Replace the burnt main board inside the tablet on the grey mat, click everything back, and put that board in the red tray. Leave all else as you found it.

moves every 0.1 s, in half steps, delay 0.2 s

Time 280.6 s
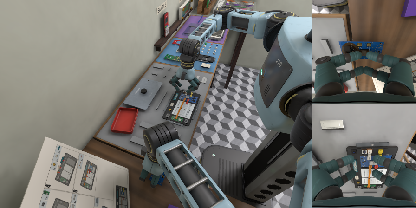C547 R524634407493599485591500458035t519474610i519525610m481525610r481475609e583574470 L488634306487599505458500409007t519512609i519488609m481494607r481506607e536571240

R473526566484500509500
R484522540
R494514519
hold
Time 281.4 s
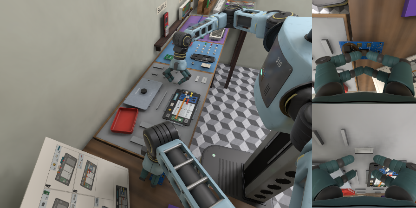C547 R517637422488596474591500458035t519474610i519526610m481525610r481475609e591576473 L488634307487599505458499409007t519512609i519488609m481494607r481506607e536571240

R502510498
R503520496
R503524496
R502522498
R502514498
R502510498
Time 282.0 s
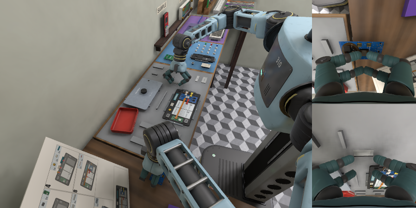C547 R517641421488596474591500458035t519474610i519526610m481525610r481475609e590577472 L488634307487599505458499409007t519512609i519488609m481494607r481506607e536571240

hold
hold
R502500500
Rt500504499i500496499m500496499r500505499
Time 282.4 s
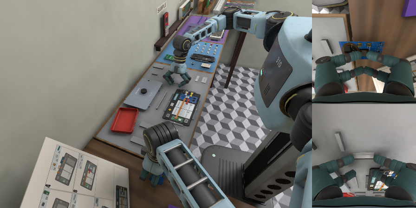C547 R517642421488596474591500458035t519474610i519526610m481525610r481475609e590577472 L488634307487599505458499409007t519512609i519488609m481494607r481506607e536571240

hold
Rm500496499
R502500500t500505500i500495500m500495500r500505500
Rt500501500i500499500m500495500r500505500
Rm500495500
Rt500500499m500495500r500505500
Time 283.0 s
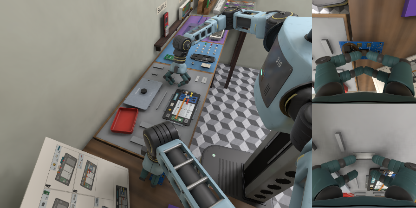C547 R517642421488596475591500458029t519478610i519523610m481520609r481481609e590577472 L488634307487599505458499409007t519512609i519488609m481494607r481506607e536571240

Ri500500499m500495500r500505500
Rm500495500r500505500
Rm500495500r500505500
Rm500495500r500505500
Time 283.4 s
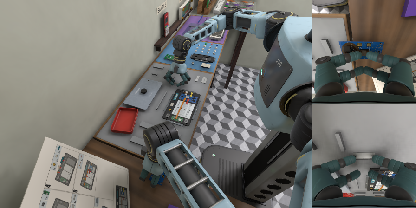C547 R517642421488596475591500458029t519477609i519523609m481515609r481486609e590577472 L488634306487599505458499409007t519512609i519488609m481494607r481506607e536571240

Rm500495500r500505500
Rm500495500r500505500
Rm500495500r500505500
Rt500501500i500499500m500499500r500500499
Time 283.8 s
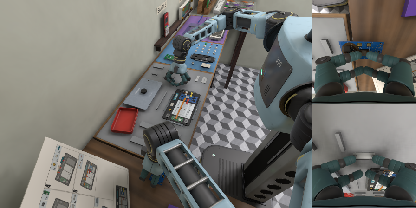C547 R517642421488596475591500458029t519477609i519523609m481509609r481492609e590577472 L488634307487599505458499409007t519512609i519488609m481494607r481506607e536571240

Rt500503498i500495498m500498497r500502497
Rt500505497i500492496m500495495r500505495
Rt500506497i500491496m500494495r500507495
Ri500491495
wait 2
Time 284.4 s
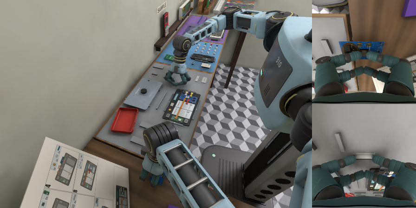C547 R517642421488596474591500458029t519478609i519523609m481506607r481495607e590577472 L488634307487599505458499409007t519512609i519488609m481494607r481506607e536571240

R502492500
R502486498
R505476487502500498500
R507470473507500497500
R512468445511500494500e463484489
R519472420516500493500
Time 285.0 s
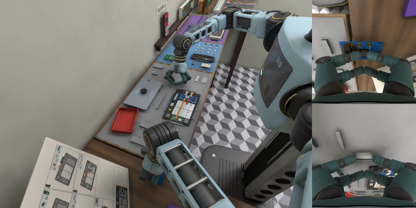C547 R518639420489596475591500458029t519478609i519523609m481506607r481495607e590577472 L488634307487599505458499409007t519512609i519488609m481494607r481506607e536571240

R525480397518500491500
R530488384518500491500
R530494384518500491500
R529502389518500493500
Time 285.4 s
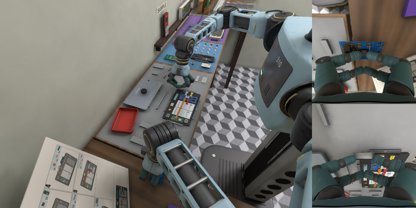C547 R521636406493598484591500458029t519478609i519523609m481506607r481495607e580575468 L488634307487599505458499409007t519512609i519488609m481494607r481506607e536571240

R525510409516500493500
R519516430513502494500
R512518457
R508518479
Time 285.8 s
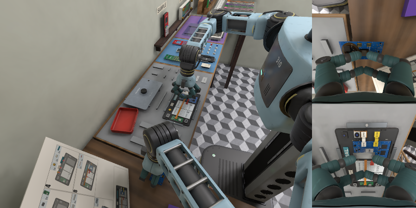C547 R525637390497600494591500458029t519478609i519523609m481506607r481495607e567576459 L488634306487599505458499409007t519512609i519488609m481494607r481506607e536571240

R505514493
R502510500
hold
hold
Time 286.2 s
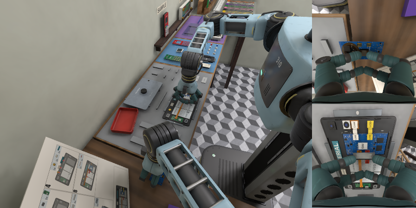C547 R526639388498600495590500457029t519478609i519523609m481506607r481495607e565577456 L488634306487599505458499409007t519512609i519488609m481494607r481506607e536571240

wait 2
R502504502
R499508504500498500500
R499512504
R502514502
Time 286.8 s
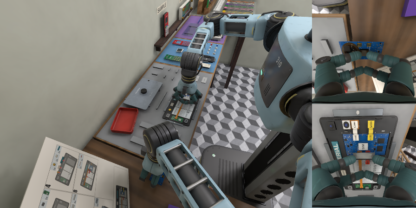C547 R525640388497600495590500457029t519478609i519523609m481506607r481495607e565578456 L488634306487599505458499409007t519512609i519488609m481494607r481506607e536571240

R502514500
R502516500
hold
hold
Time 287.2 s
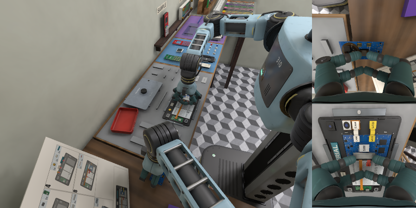C547 R525642388498600496591500458029t519478609i519523608m481506607r481495607e565578456 L488634306487599505458499409007t519512609i519488609m481494607r481506607e536571240

hold
R502504502
R502498502t500504499i500493498m500496497r500504498
Rt500501499i500497499m500499499r500501499
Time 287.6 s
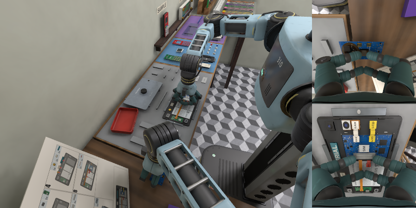C547 R525642388498600496591500458029t519478608i519524608m481506607r481495607e565578456 L488634306487599505458499409007t519512609i519488609m481494607r481506607e536571240

Rt500499500i500501500m500501500r500499500
R504498501t500497501i500502501m500503500r500497500
Rt500496503i500503503m500505500r500495500
R502498500t500496503i500506506m500517502r500482502
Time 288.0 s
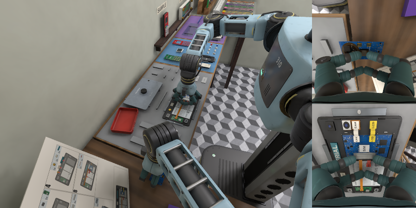C547 R525642388498600496591500458030t519477608i519524608m481508608r481493608e565578456 L488634306487599505458499409007t519512609i519488609m481494607r481506607e536571240

Rt500499501i500507506m500516502
Ri500506505
Ri500505503m500506500
Ri500505503m500503500r500497500
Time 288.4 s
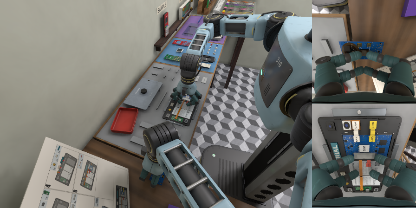C547 R525641388498600495591500458038t519474610i519529613m481523610r481477610e565578456 L488634306487599505458499409007t519512609i519488609m481494607r481506607e536571240

hold
R504502501
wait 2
R504494501
R504486503t500504499i500498498m500495499r500505499
R508474512t500510499i500492496m500489499r500511499
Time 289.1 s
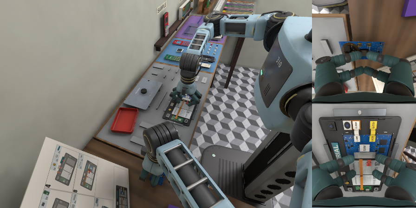C547 R525641388498600495591500458039t519475610i519530614m481525610r481474610e565578456 L488634306487599505458499409007t519512609i519488609m481494607r481506607e536571240

R516464525t500510499i500491495m500489499r500511499e518476522
R529462550t500505500i500492497m500495500r500505500
R541464575t500504500i500492498m500496500r500504500
R553474597498500500500
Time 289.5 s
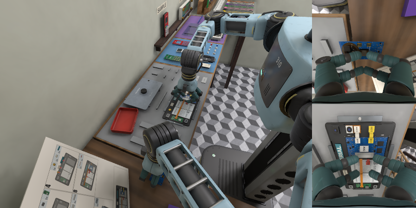C547 R527637391497600495591500458022t519484609i519523610m481516609r481484609e568575459 L488634306487599505458500409007t519512609i519488609m481494607r481506607e536571240

R560482613i500494499
R565492620i500499500
R565500622500500500500t500502499i500497498m500497498r500503498
R564510616500500500500t500501500i500497500m500499500r500501500
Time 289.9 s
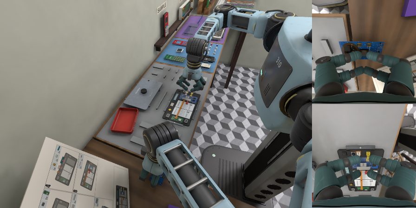C547 R535633408497600494591500458013t519487609i519516609m481514609r481486609e584573470 L488634306487599506458500409007t519512609i519488609m481494607r481506607e536571239

R559518607t500499500
R549528586t500499501m500501501r500499501
R535532563t500499500
R522526537
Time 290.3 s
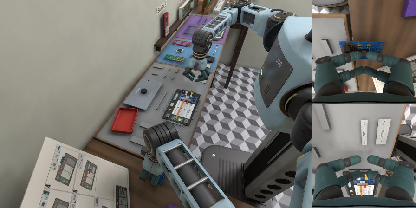C547 R544635425497600493591500458011t519487609i519514609m481513609r481487609e605571476 L488634307487599505458500409007t519512609i519488609m481494607r481506607e536571240

hold
R505506507500500500500
hold
hold
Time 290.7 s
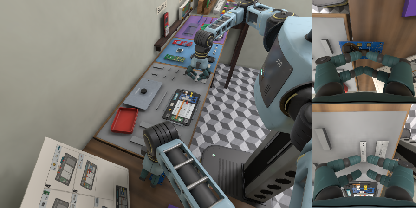C547 R547639429497600494591500458011t519486609i519513609m481513609r481487609e610571476 L488634307487599505458499409007t519512609i519488609m481494607r481506607e536571240

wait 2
R502508498
R502518498
R502524500
R502522500
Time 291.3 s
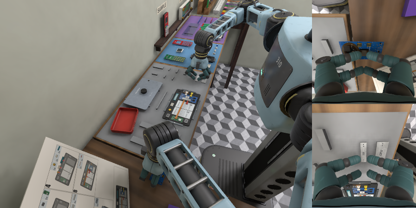C547 R547639429497600494591500458011t519486609i519513609m481513609r481487609e610572476 L488634307487599505458499409007t519512609i519488609m481494607r481506607e536571240

R502516500
R502510500
hold
hold
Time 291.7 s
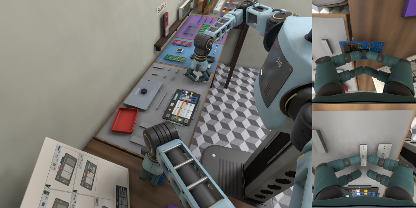C547 R547643430497600494591500458011t519486609i519513609m481513609r481487609e610573476 L488634307487599505458499409007t519512609i519488609m481494607r481506607e536571240

hold
Rt500505500i500495500m500495500r500505500
hold
Rt500505500i500495500m500495500r500505500
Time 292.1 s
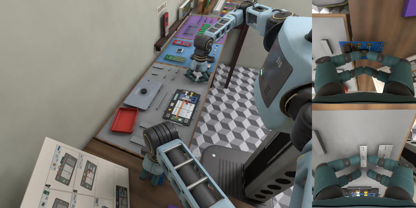C547 R547643430497600494591500458009t519487609i519513609m481513609r481487609e610573476 L488634307487599505458499409007t519512609i519488609m481494607r481506607e536571240

Rt500499500i500500499m500495500r500505500
Rt500499500i500501500m500495500r500505500
Rt500502498i500497498m500499498r500501498
Rt500504498i500494497m500497496r500503496
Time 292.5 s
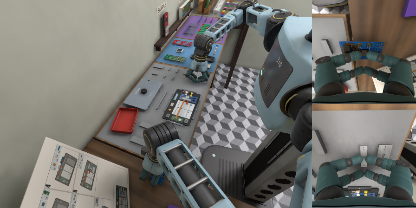C547 R547643430497600494591500458004t519490609i519510609m481507610r481493610e610573476 L488634307487599505458499409007t519512609i519488609m481494607r481506607e536571240

Rt500505497i500493496m500495495r500505495
hold
Rm500496497r500504497
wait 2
R500494500
R498486498
R490476486
R480470468
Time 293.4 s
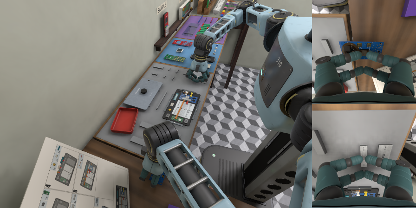C547 R547643430497600494591500458003t519490609i519510609m481506607r481494607e610573476 L488634307487599505458499409007t519512609i519488609m481494607r481506607e536571240

R460468442e424498492
R440472418e390502481
R425480399e364506466
R417486389e356508453
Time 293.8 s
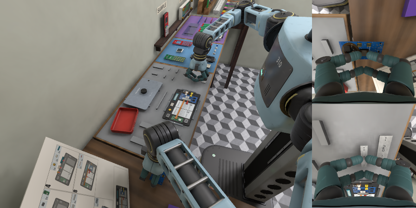C547 R543639424497600494591500458003t519491609i519510609m481506607r481494607e600572475 L488634307487599505458499409007t519512609i519488609m481494607r481506607e536571240

R416494385
R421498390
R432504404
R447510425
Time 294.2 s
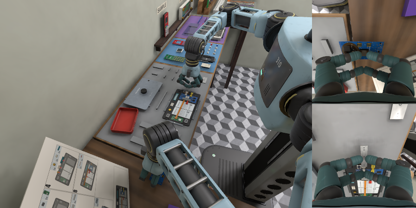C547 R530637407498600494591499458003t519491609i519510609m481506607r481494607e578574467 L488634307487599505458499409007t519512609i519488609m481494607r481506607e536571240

R468514453
R484516477
R495514493
hold
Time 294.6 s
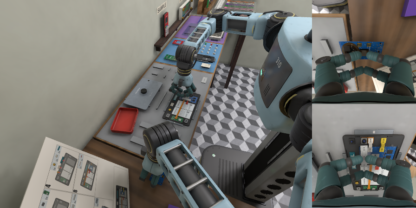C547 R521638396498600494591500458003t519491609i519510609m481506607r481494607e568576460 L488634306487599505458499409007t519512609i519488609m481494607r481506607e536571240

R502504502t500504498i500492495
hold
hold
R502500500
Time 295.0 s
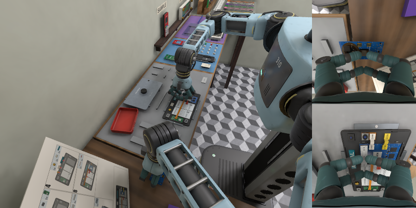C547 R521640395497600494591500458003t519491609i519510609m481506607r481494607e568577460 L488634306487599505458499409007t519512609i519488609m481494607r481506607e536571240

hold
hold
R504504503
R503510505
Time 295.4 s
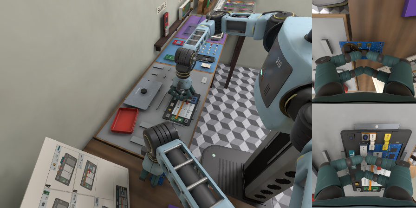C547 R521640395497600494591500458003t519490609i519509609m481506607r481494607e568577460 L488634306487599505458499409007t519512609i519488609m481494607r481506607e536571240

R503514505
R504514503
R502514500
R502518500
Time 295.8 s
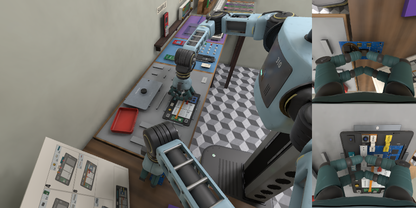C547 R521641396497600494591500458003t519490609i519509609m481506607r481494607e568577460 L488634306487599505458499409007t519512609i519488609m481494607r481506607e536571240

hold
hold
hold
R502506500
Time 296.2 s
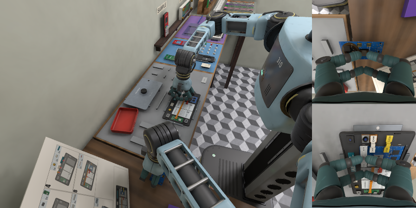C547 R521642396497600494591500458003t519490608i519510608m481506607r481494607e568577459 L488634306487599505458499409007t519512609i519488609m481494607r481506607e536571240

R504500501t500503499i500494497m500497498r500503498
Rt500501499i500498499m500499499r500501499
Rt500499500i500501500m500501500r500499500
R502500500t500497500i500504500m500503500r500497500
Rt500496500i500505500m500504500r500496500
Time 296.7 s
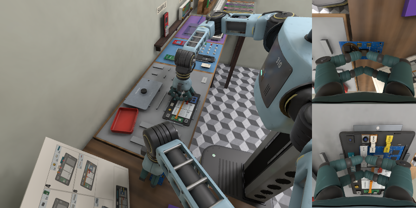C547 R521642396497600494591500458003t519490608i519510608m481507608r481493608e568578460 L488634306487599505458499409007t519512609i519488609m481494607r481506607e536571240

Ri500503500
R502498500i500501500m500505500r500495500
Rt500499501m500504501r500496501
Ri500501501
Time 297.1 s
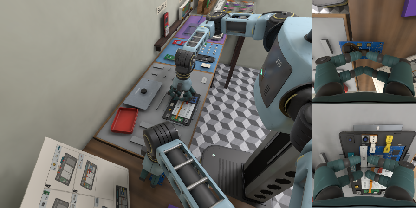C547 R521642396497600494591500458011t519486608i519514608m481511608r481489608e568578460 L488634306487599505458499409007t519512609i519488609m481494607r481506607e536571240

Rm500502501r500498501
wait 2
R502492500
R504484503t500496500i500504500m500505500r500495500
R511472508
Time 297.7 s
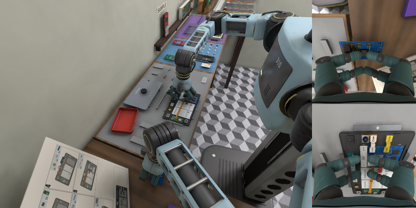C547 R521642396497600494591500458012t519486609i519514609m481514609r481486609e568577460 L488634306487599505458499409007t519512609i519488609m481494607r481506607e536571240

R523464519
R544462537i500502500
R565464557
R584474573
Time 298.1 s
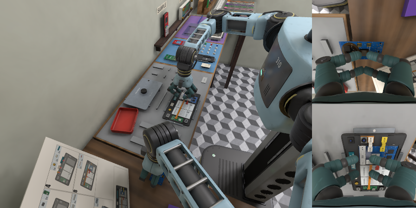C547 R523637398497600494591500458020t519482609i519518609m481518609r481482609e571575462 L488634306487599505458500409007t519512609i519488609m481494607r481506607e536571240

R597482581
R604492587
R606500587
R602508584
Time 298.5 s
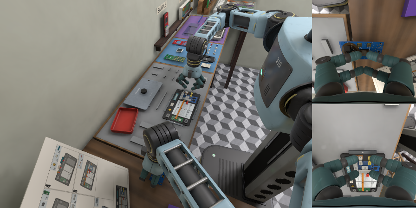C547 R537633410496600493591501458021t519482609i519519609m481519609r481481609e588573472 L488634307487599505458500409007t519512609i519488609m481494607r481506607e536571239

R594518576
R576526563
R557532545502502498500
R534526527
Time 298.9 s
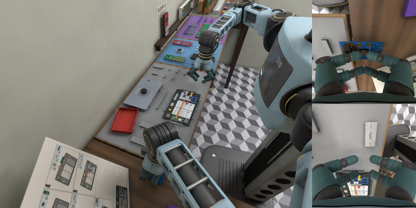C547 R552635422496600493591501458021t519482609i519519609m481519609r481481609e610571477 L488634307487599505458500409007t519512609i519488609m481494607r481506607e536571240

hold
hold
hold
hold
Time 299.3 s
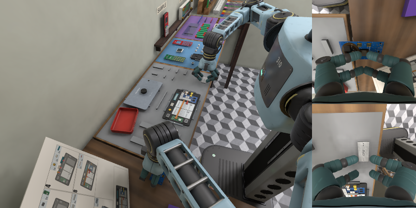C547 R556639426497600494590500457021t519482609i519519609m481519609r481481609e616571476 L488634307487599505458499409007t519512609i519488609m481494607r481506607e536571240

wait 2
R502508500
R502518500498500500500
R502522500
R502522500
R502516500
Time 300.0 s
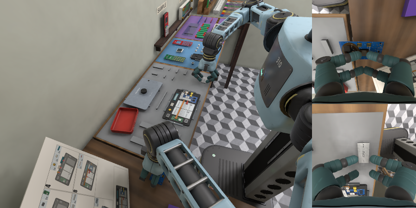C547 R556641426497600494590500457021t519482609i519519609m481519609r481481609e616572476 L488634307487599505458499409007t519512609i519488609m481494607r481506607e536571240

R502510500
R502506498
R502502498
hold
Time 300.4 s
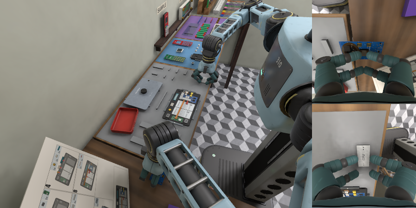C547 R556643426497600493590500457021t519482609i519519609m481519609r481481609e615572476 L488634307487599505458499409007t519512609i519488609m481494607r481506607e536571240

Rt500505500i500495500m500495500r500505500 Lt500496497i500507495
hold
Rt500505500i500495500
Rt500499500i500501500m500495501r500505501
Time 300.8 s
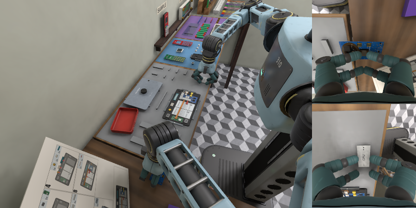C547 R556643426497600493590500457015t519485609i519516609m481516609r481484609e615572476 L488634307487599505458499409007t519512609i519488609m481494607r481506607e536571240

Ri500501500m500495500r500505500
Rm500495500r500505500
Rm500495500r500505500
Rm500495500r500505500
